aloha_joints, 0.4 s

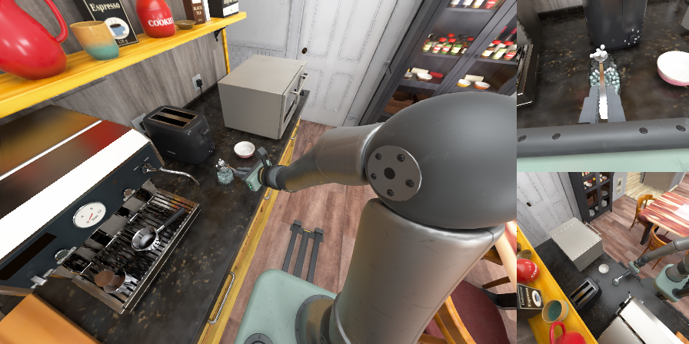R joints -38 14 -2 135 121 44 30, 362 398 1030, 19 87 -45, 98 -22 -1, 9. Torso joints 514. Base. Camera 4 179 1521, 60 24 -76, 37 -93 0
[-0.670, 0.252, -0.043, 2.362, 2.103, 0.770, 0.520, 0.08, 0.514, 0.000, 0.000, 0.000]

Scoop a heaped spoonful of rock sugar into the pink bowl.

[-0.637, 0.277, -0.052, 2.294, 2.020, 0.772, 0.590, 0.00, 0.514, 0.000, 0.000, 0.000]
